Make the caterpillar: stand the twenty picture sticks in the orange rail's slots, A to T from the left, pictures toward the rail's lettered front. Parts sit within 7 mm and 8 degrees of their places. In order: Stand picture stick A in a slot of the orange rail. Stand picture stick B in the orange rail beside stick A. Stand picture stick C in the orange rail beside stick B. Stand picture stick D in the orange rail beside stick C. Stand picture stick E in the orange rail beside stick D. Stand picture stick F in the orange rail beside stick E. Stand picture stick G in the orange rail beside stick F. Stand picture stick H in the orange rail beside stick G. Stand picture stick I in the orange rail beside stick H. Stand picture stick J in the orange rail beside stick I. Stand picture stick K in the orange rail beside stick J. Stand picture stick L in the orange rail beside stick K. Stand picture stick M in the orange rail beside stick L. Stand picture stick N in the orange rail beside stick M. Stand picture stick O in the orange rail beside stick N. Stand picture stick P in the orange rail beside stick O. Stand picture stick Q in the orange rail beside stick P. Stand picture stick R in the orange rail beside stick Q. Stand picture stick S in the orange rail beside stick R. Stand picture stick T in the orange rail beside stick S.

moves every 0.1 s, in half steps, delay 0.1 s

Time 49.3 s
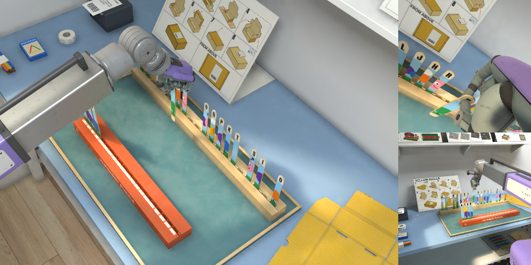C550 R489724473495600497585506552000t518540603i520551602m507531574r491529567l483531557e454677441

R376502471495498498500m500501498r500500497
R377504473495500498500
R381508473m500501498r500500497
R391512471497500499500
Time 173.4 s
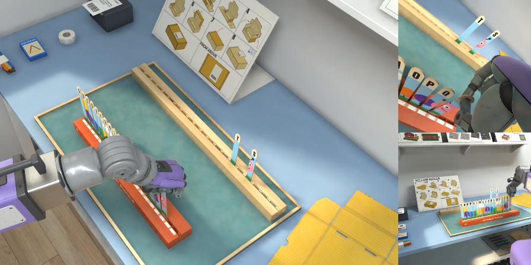C550 R489734403497600494585506552000t518541603i520552602m507532571r492528565l483531557e446687380

R499510498
hold
hold
hold
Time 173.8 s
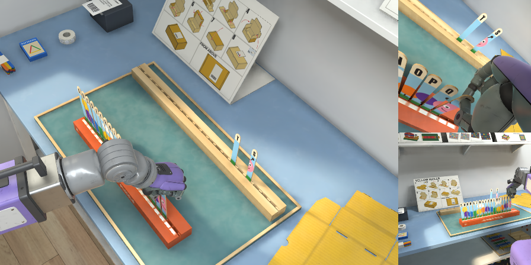C550 R489736403497600494585506552000t518541603i520552602m507532571r492528565l483531557e445688380

hold
R499500498
R500502500
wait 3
R498502501t501509494i502492494m500500499
R496502502t500501500i500499500m500500499r500500499
Rt500499500i500501500m500500501r500500501
Rm500500501r499500500
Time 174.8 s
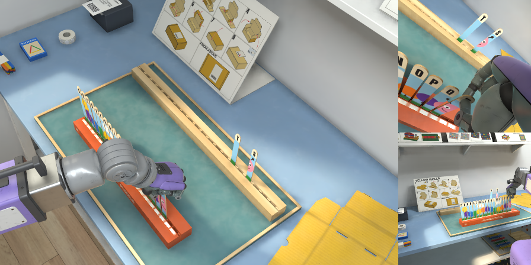C550 R489736403497600494585506552000t517540603i520552602m507532570r492528565l483531557e445688381

Rt500499500i500501500r500500499
R499496498t500499501i500501500r500500499
R499484498t500496500i499504501
R500470500t499490500i498511503m500501503r500500503l500500506
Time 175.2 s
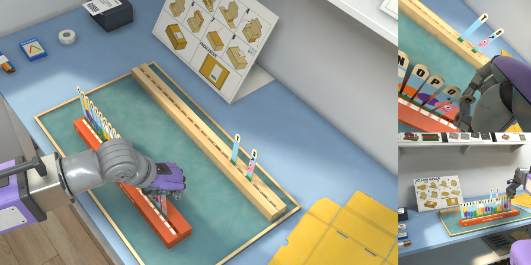C550 R489736404497600494585506552000t517538604i520554602m507532571r492528566l483531557e445689381

R505454502t500491501m500502510r499502507l500500505
R513446505t500495501m500502508l499501509
R536456517501500502500t501500500m500501504r500501505l499501505
R562472532t500502499m500501503r500501503l499501505
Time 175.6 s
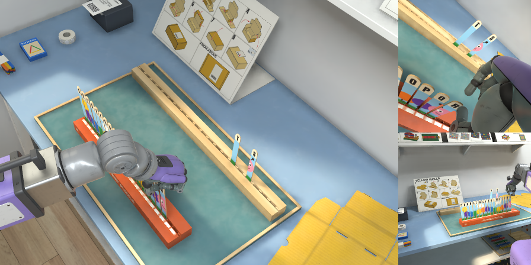C550 R490729404497600494585506552005t517529605i518564605m507534579r491529572l483531563e446683381

R585488544503500503500r500501503
R595496548t500501500m499501503r500501503l500501504
R598500549505500502500m499501503
R598500549505500502500m500501503r500501502l501500503
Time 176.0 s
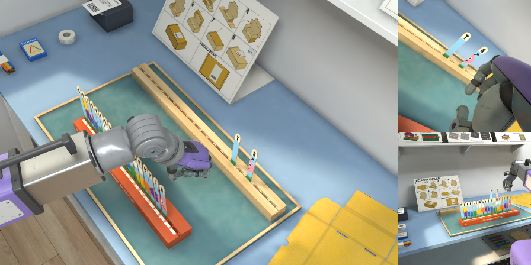C550 R504726412495600495585507552004t517531604i518565605m507535582r492530576l481532568e462679388

R598502549505500502500m500501503l501500501
R598502549m500501503l500500501
R592506547504500500500
R584508542
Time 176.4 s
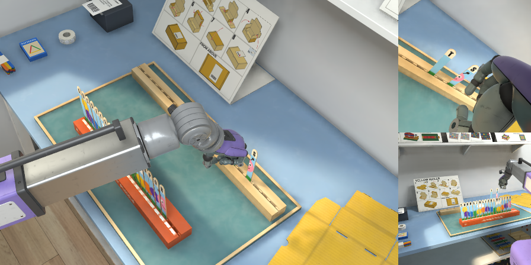C550 R523726422493600497585508553004t517531604i518565605m506536586r492531579l482532570e482679396

R572510534
R558510527
R541510519
R527508512
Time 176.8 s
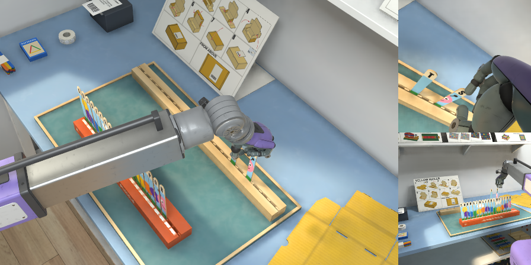C550 R538728429492600498585507553004t517531604i518565605m506536587r492531579l482532571e497680403

hold
hold
hold
R499498498
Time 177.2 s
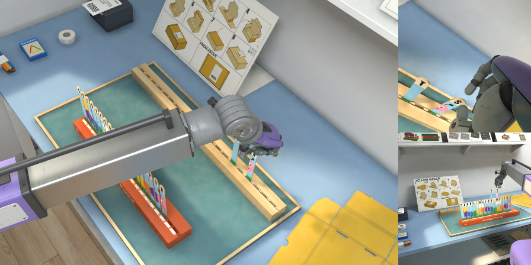C550 R542730431493600499585507553004t517531604i518565605m506536587r492531579l482532571e500681405

hold
R502508499t500503500i500496499
R505526502t500505500i501495499
R506534504i501495499
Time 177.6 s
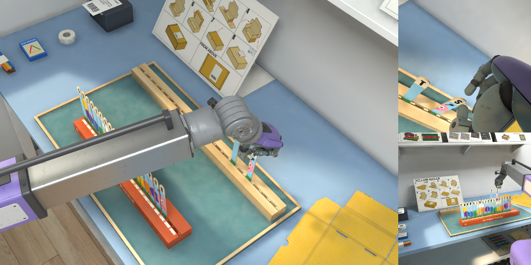C550 R542731431493600499585507553002t517533604i518563605m506536587r492531579l482532571e501682405

R503526503i501495499
R500514500i501495499
Rt500501500i500495499
Rt500503500i500496499
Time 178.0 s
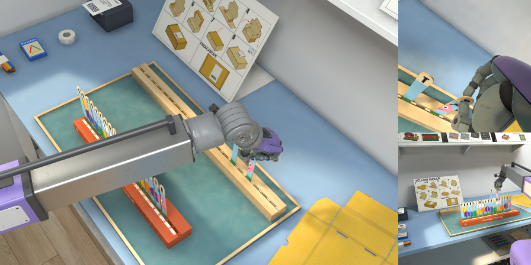C550 R543736432493600499585507553000t517536604i519556603m506536587r492531579l482532571e502687405

Rt500504500i500497499
hold
Rt500500499
Rt501505496i502494496m500500498r500499497l501500499
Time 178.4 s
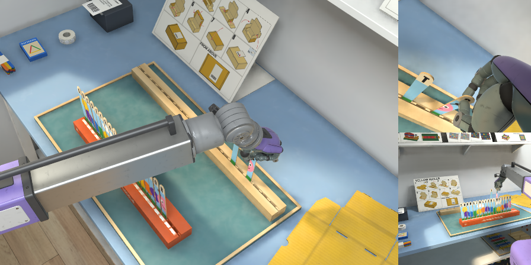C550 R543736432493600499585507553000t517539605i520554603m506536587r492531579l482532571e502687405

Rt502511492i503488492m500498496r500499496l502499496
Rt502516489i502486489m500498496r500499496
R499494498t502515490m500498496r500499496l502499496
R499482498t503516489i503487489m500498496r500499496l501499496
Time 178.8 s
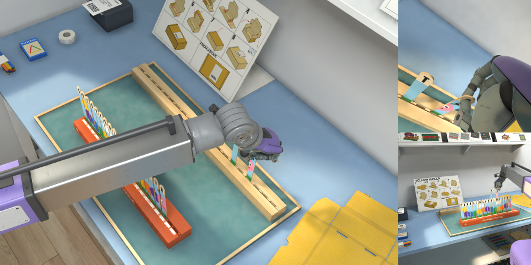C550 R543736432493600499585507553000t517540603i520551601m506534583r492530575l483531567e502687405

R498468496m500499496r500499496l501499496
R498452496m500499496r500499496l501499496
R492444492m500499496r500499496l501500496
R473450479m500499496r500499496
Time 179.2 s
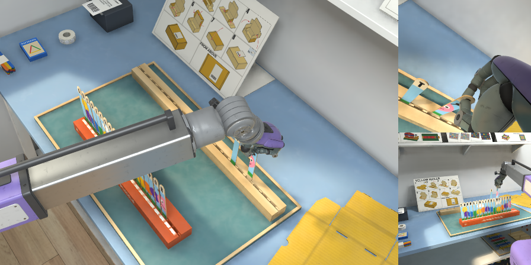C550 R543730432493600499585506553000t517540603i520551602m506533578r492529571l484530561e502682405

R449462459m500499496r500499496
R425480443497500499500m500499496r500499496l500501498
R409492435
R401500434495500498500m500500497r500500497
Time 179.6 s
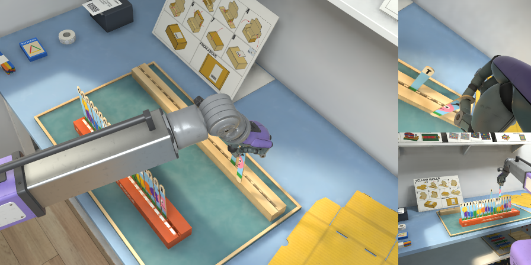C550 R533723424494600498585506552000t517540603i520551602m507531573r492528566l483531558e493676400

R400504436495500498500
R399506437495500498500
R399508439497500497500
R405508441
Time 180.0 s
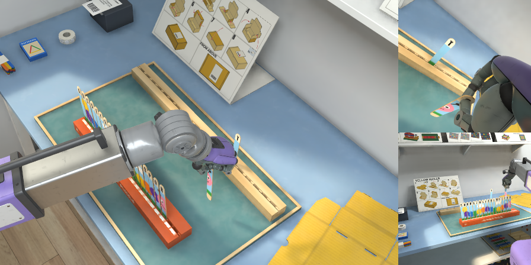C550 R513724412496600495585506552000t517540603i520551602m507532571r492528565l483531557e473677389

R411512447497500499500
R425512454
R438512464
R456510473
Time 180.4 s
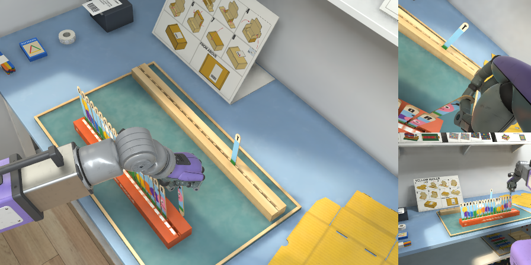C550 R497727402498600494585505552000t517540603i520551602m507532571r492528565l483531557e455680381

R470508482
R484504489
hold
hold
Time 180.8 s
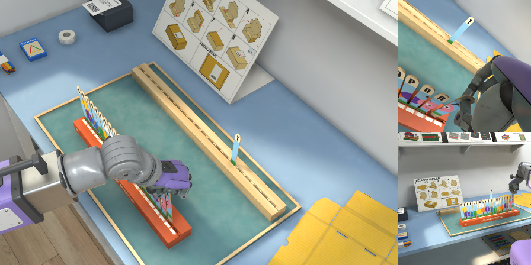C550 R492728399497600494585505552000t517540603i520551602m507532571r492528565l483531557e448682377

hold
R501500497501500502500
R502504499502498504500
R504510498503498503500
R502512499
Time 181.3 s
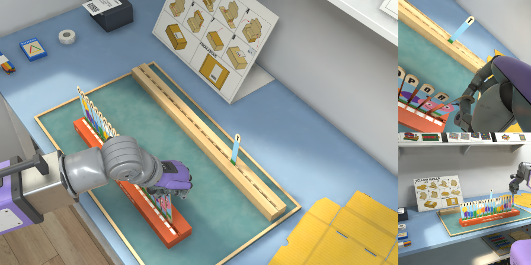C550 R492729399496600494585506552000t517540603i520551602m507532571r492528565l483531557e449682377

R499512498
R497510499
R499510498
R499510498
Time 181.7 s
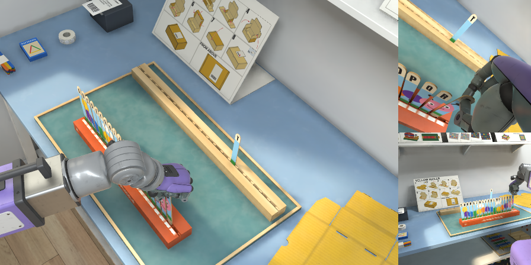C550 R492731399495600495585506553000t517540603i520551602m507532571r492528565l483531557e449684376

R499512498
R499512498
R499512498
R499510498
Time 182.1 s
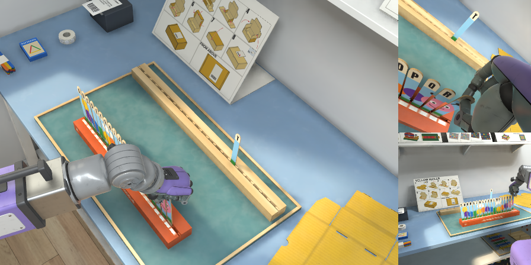C550 R492734399495600495585506553000t517540603i520551602m507532571r492528565l483531557e449686376

R500510500
R500510500
hold
R499502498
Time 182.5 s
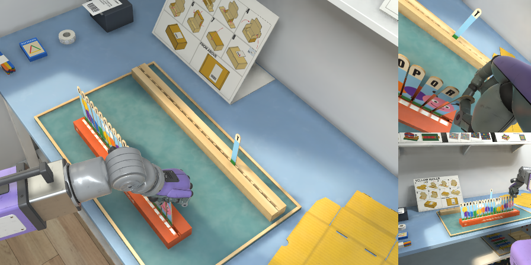C550 R492736399495600495585506553000t518540603i520551602m507532571r492528565l483531557e449688376

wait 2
R497500499t502509495i502493495
R496500502t499500500i500500501r500500501
Rt500499500i500501500r500499500
Rt500499500r500500499
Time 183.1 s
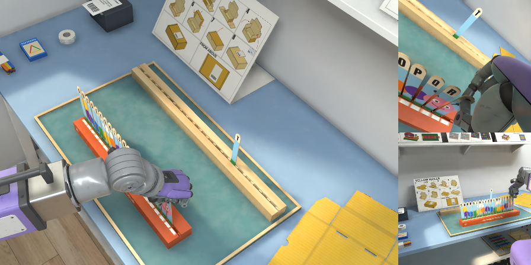C550 R492736399496600496585506553000t517540603i520552602m507532571r492528565l483531557e449688376

Rt501499501i500501500r500500499
R499498498t501498501
R499486498t500495500i499505501m500500501r500500501
R500470500t499492498i498512503m500500506r500500503l499500502
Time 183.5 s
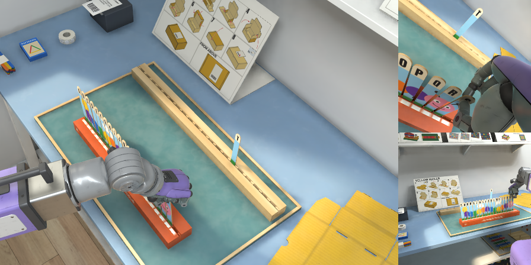C550 R492736399495600495585506553000t518538604i520553602m507532571r492528566l483531557e449688377

R503454503t500492500m500502510r499502507l499500509
R510446509t500496501i499506501m500502507r499502508l499501507
R528456529m500501504r499501504l500500505
R546470552501500502500t500502500m500501503r500501503l500501502
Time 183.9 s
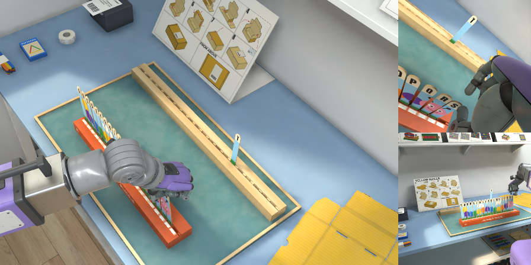C550 R493729400496600495585506553004t517529604i518565605m507533579r492529572l482531564e450682377

R563488569m500501503r500501503l500501502
R570496576503502501500t500501500m500501503l500501502
R574500579504502500500m500501503r500501503l500501505
R573500582m500501503
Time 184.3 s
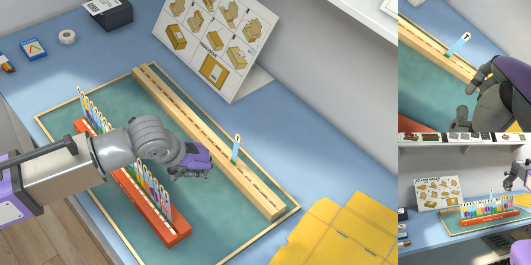C550 R504726412494600496585507553003t517531604i518565605m507534582r492530576l482532566e462679388

R573500582503500501500l500500503
R573502582503500501500m499501502
R570506576m499501502
R563508569504500498500m500502502
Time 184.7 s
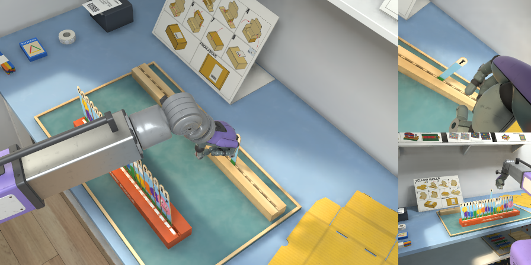C550 R518726428493600497585508552004t517531604i518565605m507535585r492531579l482532570e478678402

R552508558m500501501
R542508547
R530510533
R520508520
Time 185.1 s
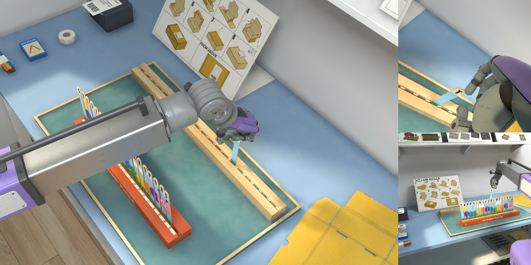C550 R530728440493600498585507552005t517531604i518565605m506536587r492531579l482532570e489680413

R508504509
hold
R499498498
hold
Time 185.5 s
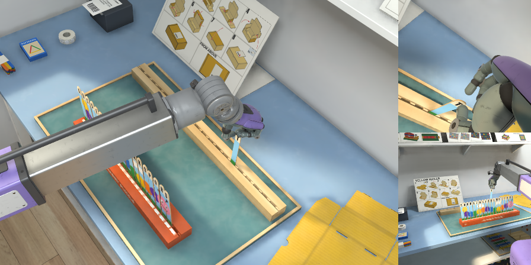C550 R532729444493600498585507552005t517531604i518565605m506536587r492531579l482532570e492681416

hold
hold
hold
R498496496
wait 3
R502518499503500501500t500503500i500497500
R504536498504500500500t500505500i500496500
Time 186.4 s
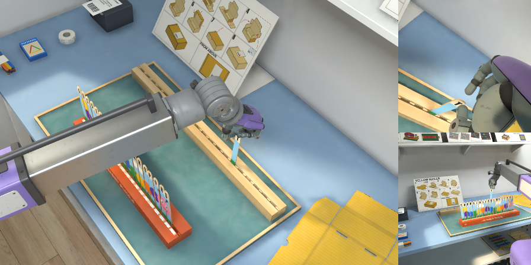C550 R532730443493600499585506552005t517531604i518565605m506536587r492531579l482532570e492681415

R504536498i501495500
R501520497i501495499
Ri501495499
R499500498t500502500i501495499
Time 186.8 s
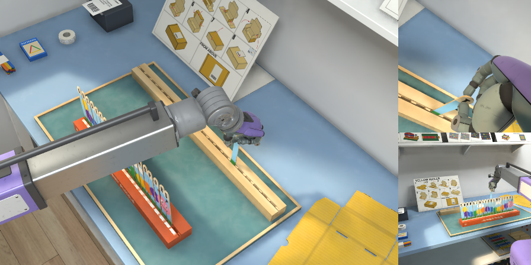C550 R533736443493600500585506553000t517536604i519559604m506536587r492531579l482532570e492687415

Rt500502500i500495499
Rt500503500i500496499
Rt500503500i500498499
hold
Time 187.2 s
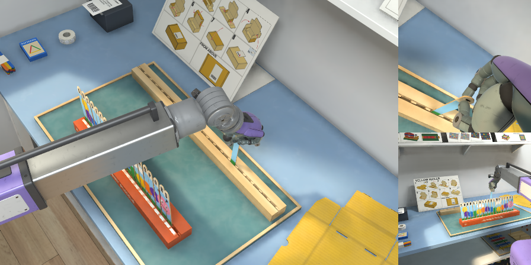C550 R533736444493600500585506553000t517539605i520554603m506536587r492531579l482532570e492687415

Rt501505496i501494496m500500498r500500498l501500499
Rt502511492i503488491m500498496r500499496l501499496
Rt503515488i504485487m500498496
R499490498i503487489m500498496r500499496l501499496
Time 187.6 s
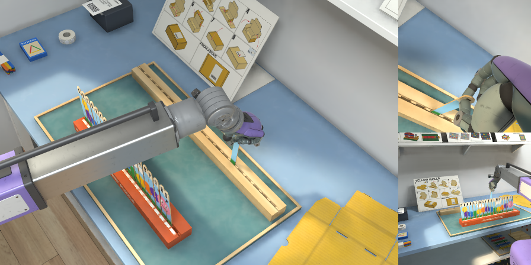C550 R533736444493600500585506553000t518540603i520552602m506535584r492531576l483532568e492687415

R499476498t502516489i503486489m500498496r500499496l502500496
R498458496m500499496r500499496
R498444494m501499496r500499496l501500496
R484444483m501499496r500499496l500499496
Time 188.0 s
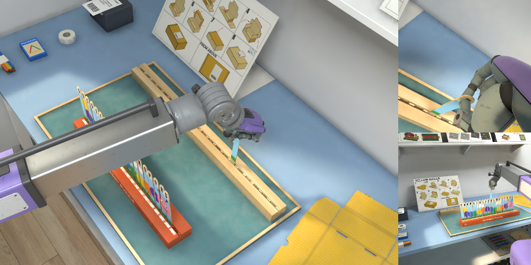C550 R533731443493600500585506553000t518541603i520551602m506533579r492529572l484531563e492684415

R461454465499500498500m500499496r500499496l500499496
R441474440497500499500m500499496r500499496l500500497
R434486418497500497500m500499496r500499496
R434496402495500498500
